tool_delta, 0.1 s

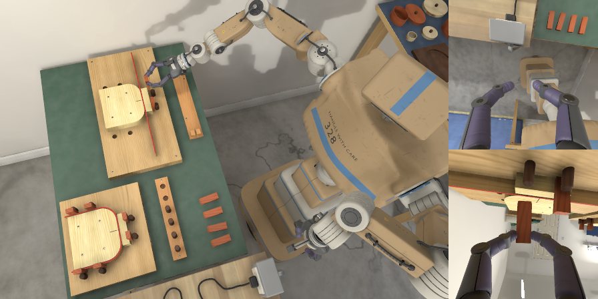R -233 1173 785, -87 41 -27, 32 7 -94, 19, tips 0 -18 145, 0 18 146. L 290 994 128, 0 100 0, -45 0 89, 32, tips 0 24 146, 0 -24 147. Base. Camera 1327, 6 92 38, 100 -6 0

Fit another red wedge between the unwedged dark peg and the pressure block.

R513498508500498509485t500517493i500473487 L500500500500500500501t500501500i500500501 B500500500
